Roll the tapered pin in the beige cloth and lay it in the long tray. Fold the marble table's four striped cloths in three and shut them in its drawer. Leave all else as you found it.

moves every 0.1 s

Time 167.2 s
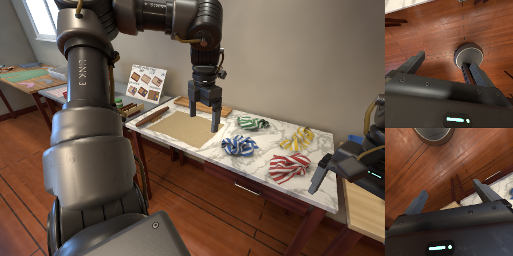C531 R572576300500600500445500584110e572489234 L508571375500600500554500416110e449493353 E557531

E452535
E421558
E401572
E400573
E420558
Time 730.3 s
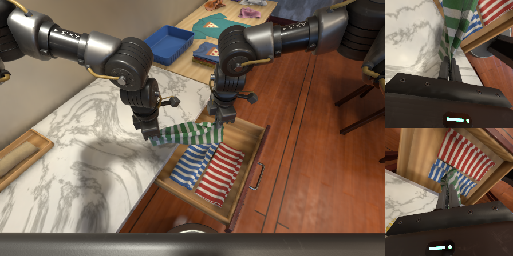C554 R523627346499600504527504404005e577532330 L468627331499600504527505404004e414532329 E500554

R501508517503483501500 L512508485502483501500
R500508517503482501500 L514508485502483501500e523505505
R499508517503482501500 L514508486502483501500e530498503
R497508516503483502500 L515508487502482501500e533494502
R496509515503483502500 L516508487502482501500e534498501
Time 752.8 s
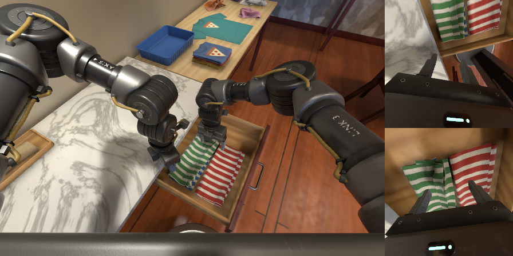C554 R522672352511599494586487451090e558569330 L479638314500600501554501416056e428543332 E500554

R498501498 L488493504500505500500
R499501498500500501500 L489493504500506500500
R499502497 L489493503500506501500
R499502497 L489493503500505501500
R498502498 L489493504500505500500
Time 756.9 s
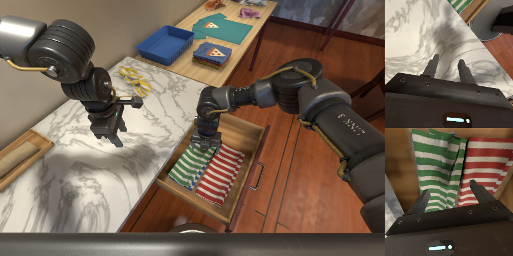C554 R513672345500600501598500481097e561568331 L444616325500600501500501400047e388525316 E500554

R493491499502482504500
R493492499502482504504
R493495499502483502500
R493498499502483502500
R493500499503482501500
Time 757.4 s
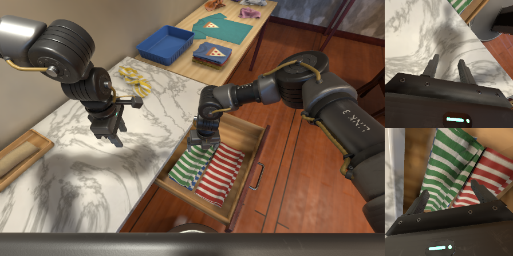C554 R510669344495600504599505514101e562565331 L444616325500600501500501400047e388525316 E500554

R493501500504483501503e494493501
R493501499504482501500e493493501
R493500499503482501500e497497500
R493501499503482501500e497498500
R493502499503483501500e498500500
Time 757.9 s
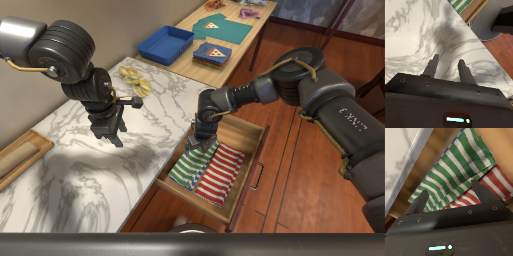C554 R506670344491599508589504546104e560562332 L444617325500600501500501400047e388525317 E500554

R493501500503483501500e501503500
R492501499503482501504e503505499
R493501499504482501500
R493501499504482501505
R493501499503482501500
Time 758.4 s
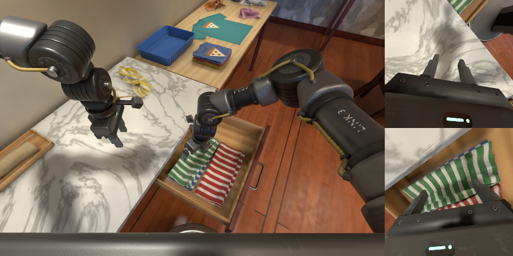C554 R502671344486598511569502572109e559564332 L444617325500600501500501400047e388525317 E500554

R493501499503483501500e500502500
R494502499503484501500e501503500
R495505499502488501500e501506499
R497507500501494501500e503510498
R499511500e503514497
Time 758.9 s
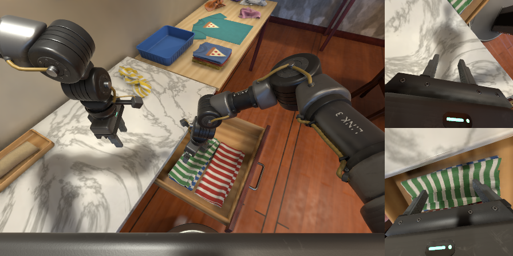C554 R499673343483598511553500585109e560566331 L444617325500600501500501400047e388525316 E500554

R501513499e503516497
R501514500
R501514500
R500514500
R500514499
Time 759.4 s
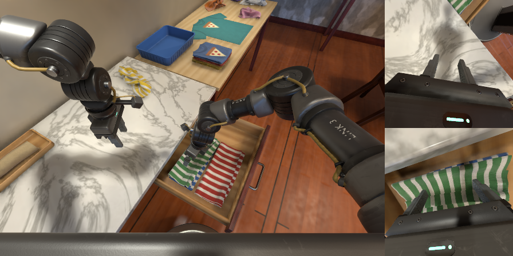C554 R500680343483598511553500585109e560573330 L444616325500600501500501400047e388525316 E500554

R501511499
R502506499
R504502499
R504500498
R504500497
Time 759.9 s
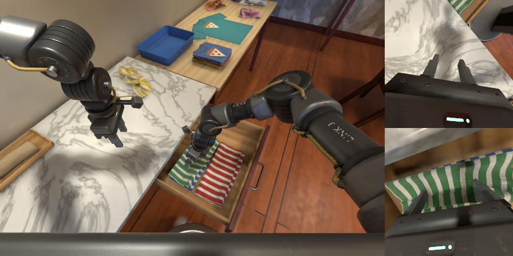C554 R501683342483598511553500585109e560575329 L444617325500600501500501400047e388525316 E500554

R504500497
R504500497
R504500498
R504499498
R504499498
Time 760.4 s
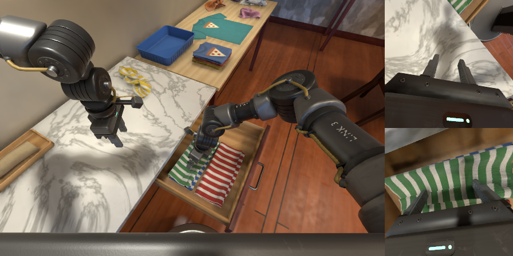C554 R503683341483598511553500585109e562575329 L444617325500600501500501400047e388525316 E500554

R504500498
R505500498
R504500498
hold
hold
hold
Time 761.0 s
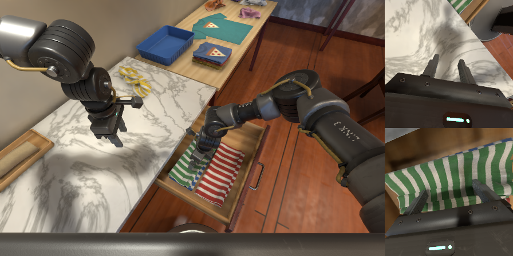C554 R505683340483598511553500585109e564575329 L444617325500600501500501400047e388525316 E500554

R499497500
R498494500
R496493501
R494495502
R492498504
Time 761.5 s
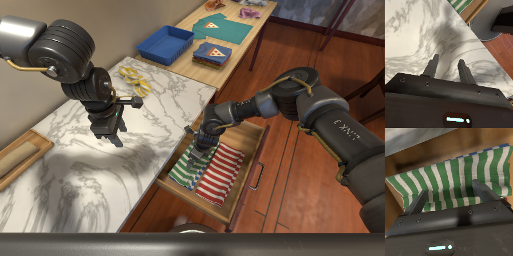C554 R503681341483598511553500585109e563573330 L444616325500600501500501400047e388525317 E500554

R491500505
R492501504
R493501503
R496503503
R498505502
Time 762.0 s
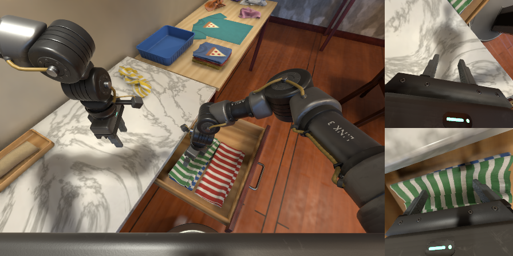C554 R499682343483598511553500585109e559574329 L444617325500600501500501400047e388525316 E500554

R500506500
R501505500
R501503500
hold
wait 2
R500501499
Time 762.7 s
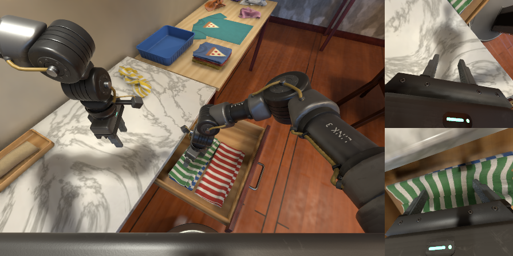C554 R499684343483598511553500585109e559576329 L444617325500600501500501400047e388525316 E500554

hold
R500502500
hold
R499502500
hold
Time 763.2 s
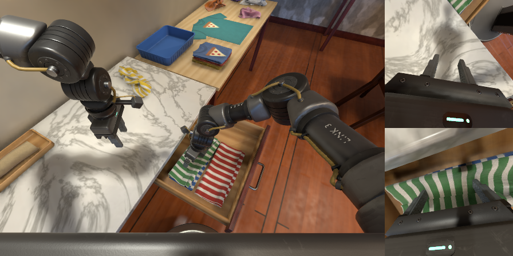C554 R499685343483598511553500585109e559576328 L444617325500600501500501400047e388525316 E500554

R500502500
hold
R500502500
hold
R499502500
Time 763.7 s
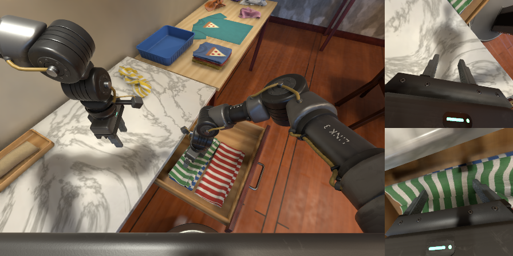C554 R499685343483598511553500585109e558577328 L444617325500600501500501400047e388525316 E500554

hold
R500502500
hold
R500502500
R500500500
hold
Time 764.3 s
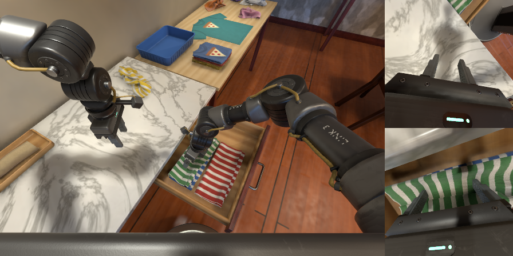C554 R499686343483598511553500585109e558578328 L444616325500600501500501400047e388525317 E500554

hold
hold
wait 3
R501499500500499500500
R501498500
R502498499
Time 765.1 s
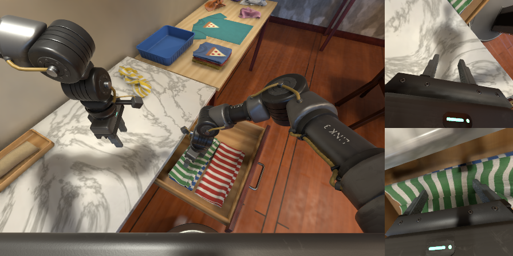C554 R499685343483598511552500585109e558577328 L444617325500600501500501400047e388525316 E500554

R503498498
R504499498
R504500498
R504500498
R504500498
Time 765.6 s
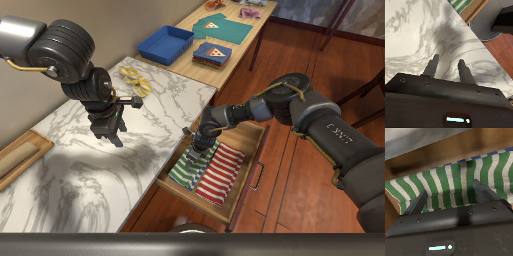C554 R501685342483598511552500585109e560577328 L444616325500600501500501400047e388525316 E500554

R505500498
R504500497
R504499497
R504500497
R504500498
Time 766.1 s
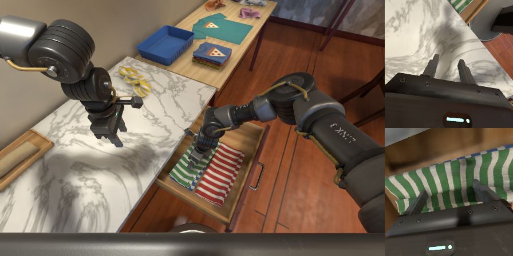C554 R503685341483598511552500585109e563576329 L444616325500600501500501400047e388525316 E500554

R504500498
hold
hold
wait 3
R502499499
R503499498501500501500
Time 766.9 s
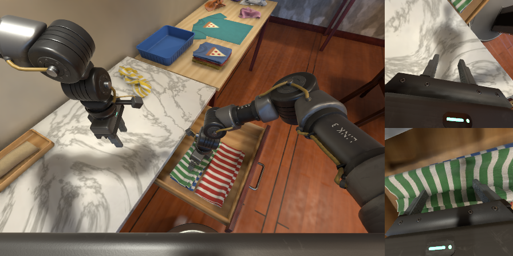C554 R505685340483598511552500585109e564576329 L444617325500600501500501400047e388525316 E500554

R503499498
R503499498
R503498498
R503498498
R503497498
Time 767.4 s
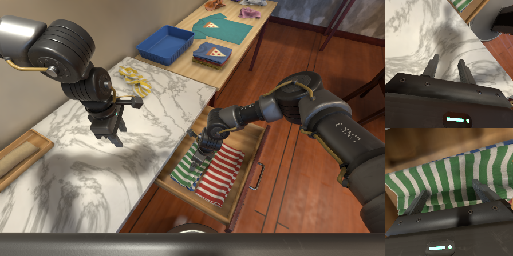C554 R506684339482598512552500585109e566576329 L444617325500600501500501400047e388525316 E500554

R503497499
R503497499
R502497498
R502497498
R502497499
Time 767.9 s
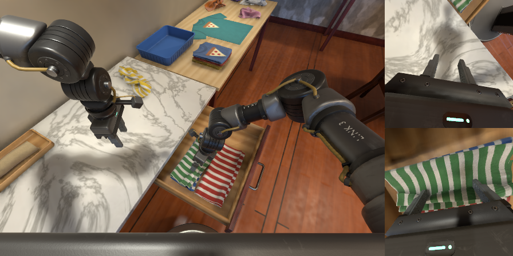C554 R507683339482598512552500585109e568575329 L444617325500600501500501400047e388525316 E500554

R503497499
R503497498
R503497498
R503496499
R503496499
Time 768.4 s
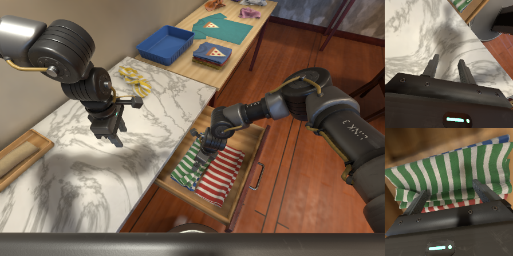C554 R509681338482598512552500585109e570573329 L444617325500600501500501400047e388525316 E500554

R502497498
R502497498
R503497498
R504497498
R504498498
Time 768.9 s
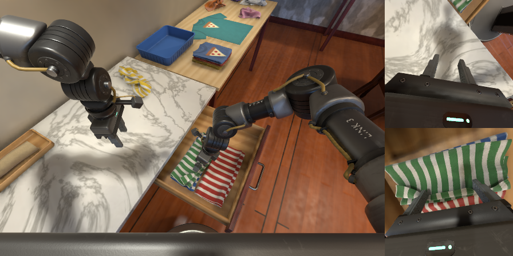C554 R510679337482598512552500585109e571572330 L444617325500600501500501400047e388525316 E500554

R503498498
R503498498
R502498499
hold
hold
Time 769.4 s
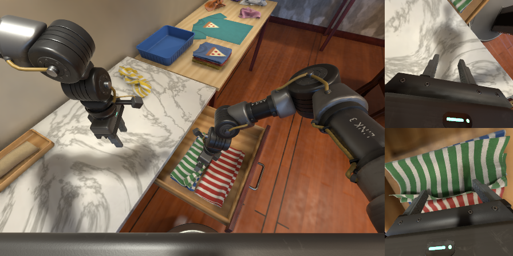C554 R511678336482598512552500585109e573571330 L444617325500600501500501400047e388525316 E500554

hold
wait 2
R502500498
R503500496499501500500
R504499495
R504499496
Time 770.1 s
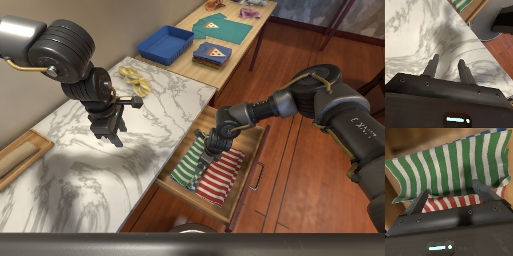C554 R512678335482598511553500585109e574571330 L444617325500600501500501400047e388525316 E500554

R504499496500500499500
R504500496
R504500496
R504501496
R504502495
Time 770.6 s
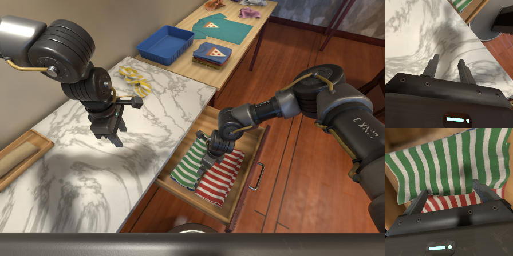C554 R515678333483598511553500585109e575571330 L444617325500600501500501400047e388525316 E500554

R504502495
R504502496
R503502497
R502504498
R501506499
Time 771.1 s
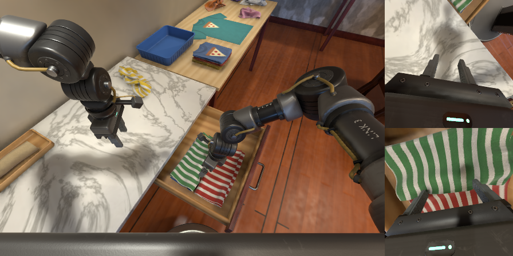C554 R516680331483598511553500585109e577573329 L444617325500600501500501400047e388525316 E500554

R501507499
R501507499
R500507499
R500506500
R500504500e502506498
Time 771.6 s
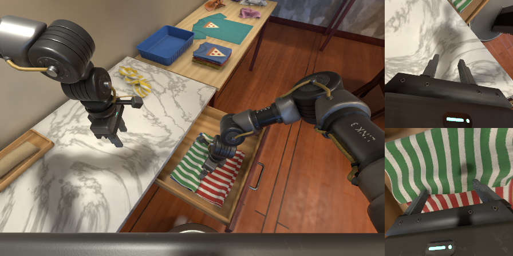C554 R517684331483598511553500585109e577575328 L444616325500600501500501400047e388525316 E500554

hold
hold
hold
hold
R500494500
R500488500
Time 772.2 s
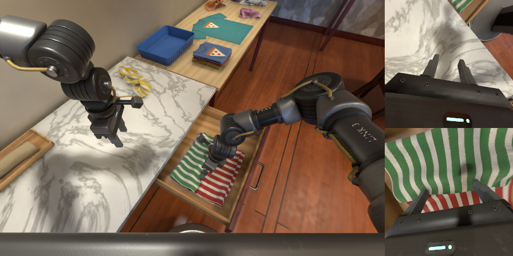C554 R517683331483598511553500585109e577576328 L444616325500600501500501400047e388525316 E500554

R500484501
R500483501
R499484501
R500484500500501500496
R502483501499505500500
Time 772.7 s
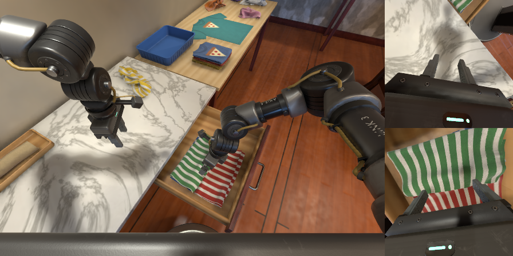C554 R517673331483598511554500584109e579570329 L444616325500600501500501400047e388525316 E500554

R504482501498509500489
R507479501497512499500
R509475501496515498492
R509473502496517498500
R509473501496517499492
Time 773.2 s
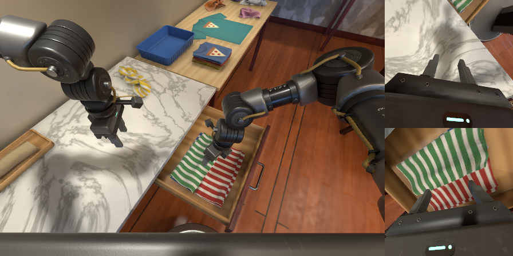C554 R520661332487599509574503567083e581561331 L444616325500600501500501400047e388525316 E500554

R509473501496517499500
R509473502496518498492
R509473502495518498500e503476501
R509473501496517499495
R510476500496517499500
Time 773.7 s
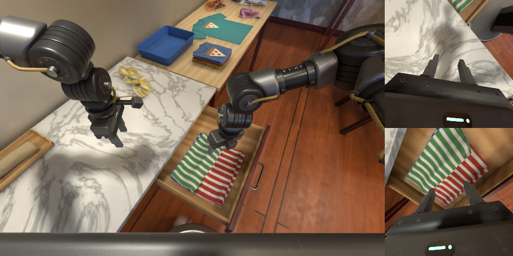C554 R526647333491599506591506540069e585550331 L444617325500600501500501400047e388525316 E500554

R510480499497517499500
R510483498498518499500
R510486497498518499496
R510486497499518499500
R510486497499517499497
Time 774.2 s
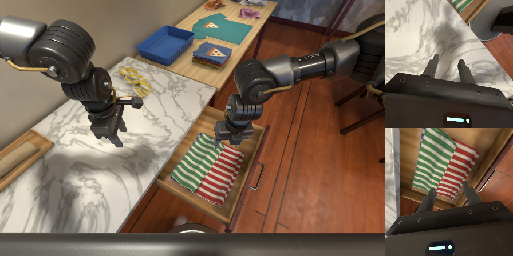C554 R531638332494600505600505508061e589544329 L444617325500600501500501400047e388525316 E500554

R510487497499517500500
R510487497498518500500
R510487496498518499500
R510487496499518499496
R510487496499517499500
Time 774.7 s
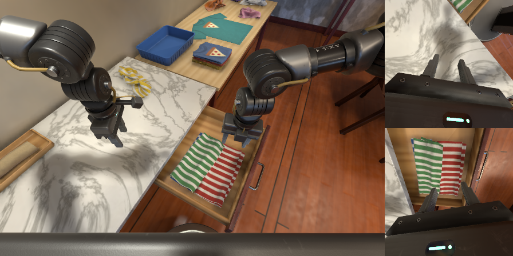C554 R535632330496600504597505478058e594540328 L444617325500600501500501400047e388525316 E500554

R510487497499517500500e508486495
R510487497499518500500
R510486497498518499495e506485496
R510486496498517499500e506483495
R510487496499517500500
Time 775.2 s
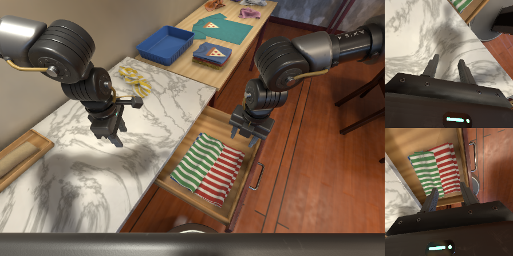C554 R541624328498600503584503445053e598532325 L444616325500600501500501400047e388524316 E500554

R510487496499518500500
R510486497499518499496e507484494
R511487496498518499500e506484494
R510487496498517499500
R508488497499516500500
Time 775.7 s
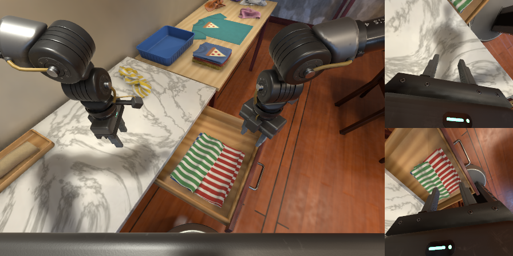C554 R547618326500600501562501422049e602525322 L444617325500600501500501400047e388525317 E500554

R507490498499514500500
R506492498499510500500
R504495498499507499497
R502497499500504499500
hold
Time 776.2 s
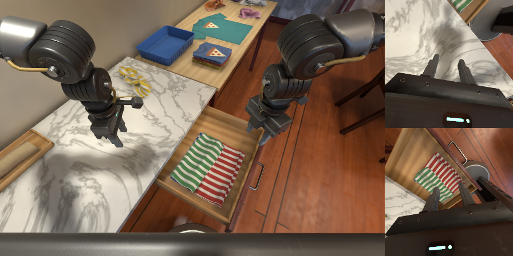C554 R549614326500600500550500413046e605523320 L444617325500600501500501400047e388525317 E500554

R500500500
hold
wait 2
B500500503
B500500513
B500500528
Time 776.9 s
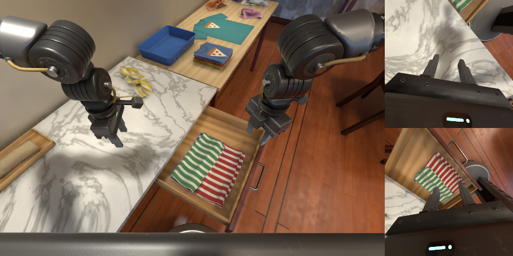C554 R549615326500600500550500413046e604523320 L444617325500600501500501400047e388525317 E500554

B500500542
R497499500 L497500499 B500500553
B500500563
B500500570
R500500500 B500500573
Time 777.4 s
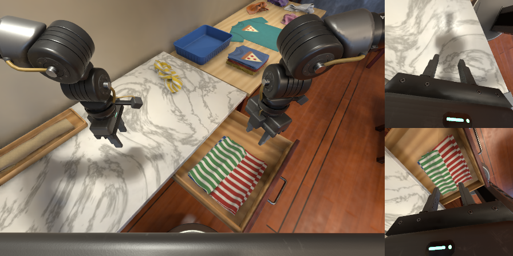C554 R549614326500600500550500413046e605523320 L444617325500600501500501400047e388525316 E500554

R500500500 B500500574
B500500574
B500500569
B500500559
B501500548
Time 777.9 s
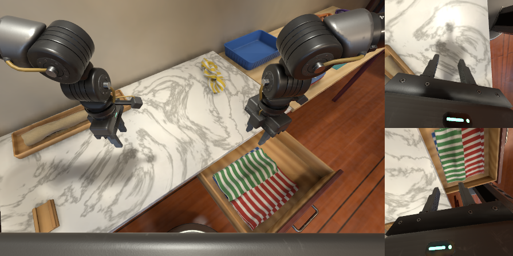C554 R549614326500600500550500413046e605523320 L444617325500600501500501400047e388525316 E500554

R502500499 B501500536
B500500522
L502500501 B501500508
R502500499 B510500491
B524499475
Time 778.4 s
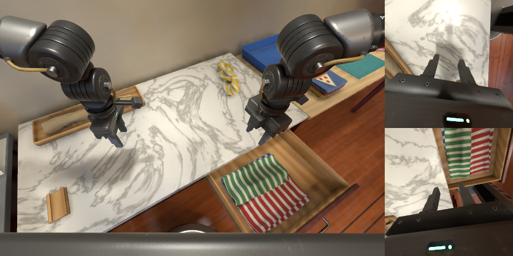C553 R549614326500600500550500413046e605523321 L444617325500600501500501400047e389525318 E500554

B539499461
R503503506 L503502506 B550498451
B555497445
L502501502 B556497443
B552498449
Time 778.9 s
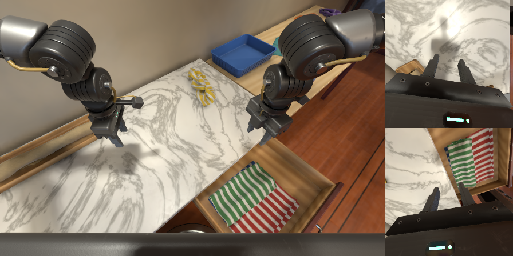C554 R549615325500600500550500413046e605523319 L444617325500600500500500400047e389525316 E500554

B541498460
B527499472
L498498496 B512500488
R497498496 L497498495
L497498495
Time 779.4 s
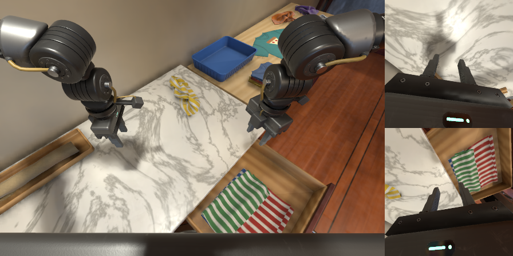C554 R549615325500600500550500413046e605523319 L444617325500600500500500400047e388525316 E500554

hold
hold
R502501502
hold
hold
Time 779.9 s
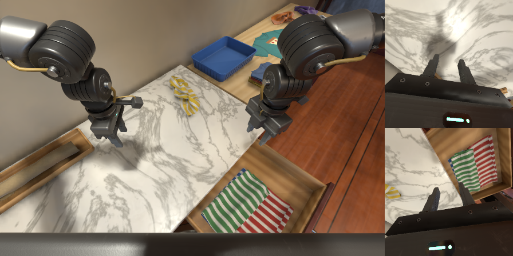C554 R549615325500600500550500413046e605523319 L444617325500600501500501400047e388525316 E500554

hold
hold
hold
L505501506500499499500
L510502511501497499500
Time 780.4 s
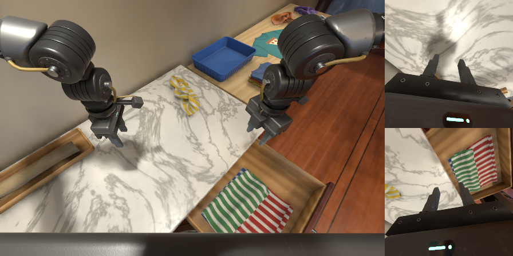C554 R549615325500600500550500413046e605523320 L445617326501600501501501400047e388525317 E500554

L517503517501495498500
L523504523501493497500
L528505530501491496500
L531506533502490495500
L532506535502490495500
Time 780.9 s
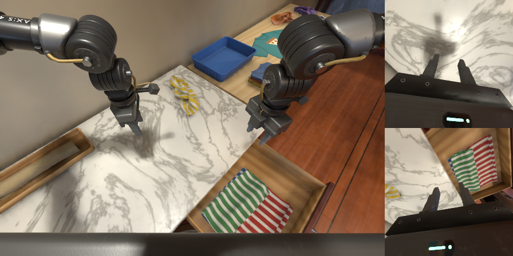C554 R549615325500600500550500413046e605523320 L457619339506600503514502401047e397529322 E500554

L532506535502490496500
L532506535503490496500e527507511
L533506535503490495500e527508510
L533506535503490495500e527509509
L533507535502490495500
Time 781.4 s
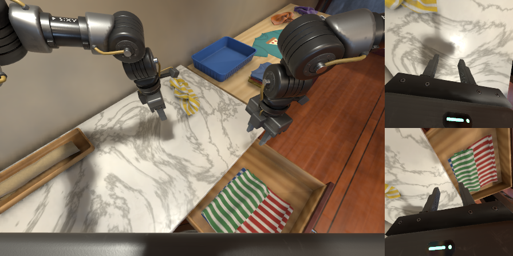C554 R549614326500600500550500413046e605523320 L474623358513599508532504405047e412534328 E500554

L530510535502490495500
L527513535503490494500
L521520535503490493500
L516525534503490492500
L511526531503491492500
